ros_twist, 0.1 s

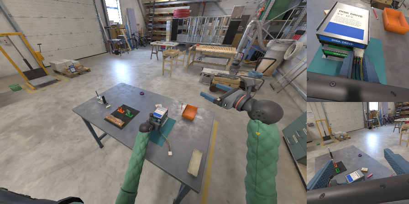R 640 -194 504, 75 65 -7, 66 -75 10, 110. L 739 84 96, 81 -31 -50, -36 -93 0, 20. Camera 146 11 775, 78 15 -61, 18 -98 0

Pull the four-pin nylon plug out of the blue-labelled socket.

right_twist: {linear: {x: 0.000, y: 0.012, z: 0.002}, angular: {x: 0.00, y: 0.00, z: 0.00}}
right_gripper: {position: 0.110}
left_twist: {linear: {x: -0.016, y: -0.036, z: -0.002}, angular: {x: -0.02, y: -0.01, z: 0.35}}
left_gripper: {position: 0.000}
